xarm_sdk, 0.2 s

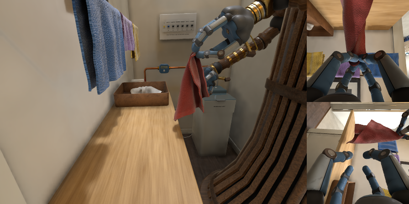R 337 -118 986, 59 79 -17, 62 -31 72, 47, tips 0 -33 179, 33 0 179, 0 33 179, -33 0 179. L 394 82 1167, 84 -1 -54, -38 71 -60, 7, tips 0 15 175, 12 2 174, -3 -12 174, -14 -1 175. Base. Camera 534 632 1202, 3 -93 -36, -100 -2 -3
right.set_servo_cartesian([337.2, -118.4, 985.8, 103.0, -42.1, 134.5])
right.set_gripper_position(206)
right.move_thumb(0.0, -33.4, 179.2)
right.move_index(33.1, -0.1, 179.0)
right.move_middle(0.0, 33.4, 178.9)
right.move_ring(-33.0, -0.1, 178.8)
left.set_servo_cartesian([394.5, 82.0, 1167.4, -131.9, 36.1, -118.7])
left.set_gripper_position(30)
left.move_thumb(0.0, 14.6, 175.0)
left.move_index(12.3, 1.8, 174.1)
left.move_middle(-2.8, -11.8, 174.3)
left.move_ring(-14.0, -0.8, 174.9)
base.move(0.0, 0.0, 0.0)

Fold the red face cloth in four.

right.set_servo_cartesian([330.9, -122.5, 986.3, 99.1, -44.1, 138.2])
right.set_gripper_position(199)
right.move_thumb(0.0, -32.9, 179.2)
right.move_index(32.5, -0.1, 179.0)
right.move_middle(0.0, 33.0, 179.2)
right.move_ring(-33.3, -0.1, 178.9)
left.set_servo_cartesian([395.8, 76.6, 1179.1, -131.5, 36.6, -118.0])
left.set_gripper_position(0)
left.move_thumb(0.0, 10.3, 172.8)
left.move_index(4.6, -0.1, 169.8)
left.move_middle(-0.5, -4.1, 169.9)
left.move_ring(-4.4, 0.0, 169.8)
base.move(-0.1, 0.0, 0.0)
